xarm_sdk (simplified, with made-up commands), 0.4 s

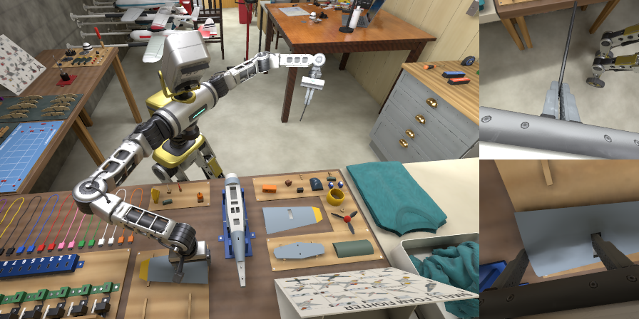R 415 -443 27, -1 0 -100, -78 -62 1, 99. L 433 482 176, 10 -53 -84, -98 -18 0, 5. Base. Camera 706 -600 851, -37 58 -72, 84 54 0
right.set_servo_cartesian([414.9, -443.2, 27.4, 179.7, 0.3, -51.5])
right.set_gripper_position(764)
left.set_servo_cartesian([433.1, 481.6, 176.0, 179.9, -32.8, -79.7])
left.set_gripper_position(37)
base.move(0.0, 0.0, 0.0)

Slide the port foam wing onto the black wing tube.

right.set_servo_cartesian([414.9, -443.2, 34.9, 179.7, 0.3, -51.5])
right.set_gripper_position(746)
left.set_servo_cartesian([433.1, 481.8, 176.0, 179.9, -32.7, -79.7])
left.set_gripper_position(1)
